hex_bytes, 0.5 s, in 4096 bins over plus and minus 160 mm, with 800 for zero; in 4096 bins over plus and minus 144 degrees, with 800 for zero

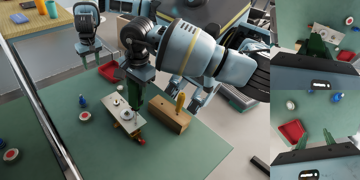R -205 520 721, -1 100 0, -79 0 -61, 54. L 12 413 418, 1 100 -1, -70 1 71, 42. Base. Camera 1517, 1 69 72, 100 -2 0

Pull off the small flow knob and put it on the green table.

80080080080080080082B800800800800800800BA9800800800
